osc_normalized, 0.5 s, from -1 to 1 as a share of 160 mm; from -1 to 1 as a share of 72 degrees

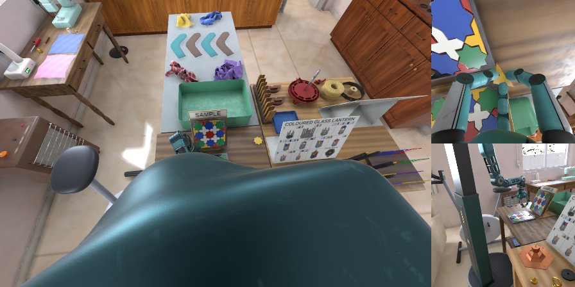R 417 -18 67, 25 -1 -97, 84 50 21, 15, tips 0 -19 151, 12 7 150, -13 8 151. Base. Camera 85 -24 909, 37 -16 -91, -40 -92 0

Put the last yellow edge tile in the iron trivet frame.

[-0.135, -0.276, 0.024, 0.102, -0.082, -0.482, 0.99, 0.000, 0.000, 0.000, 0.000, 0.000, 0.000, 0.000, 0.000, 0.000, 0.000, 0.000, 0.000]
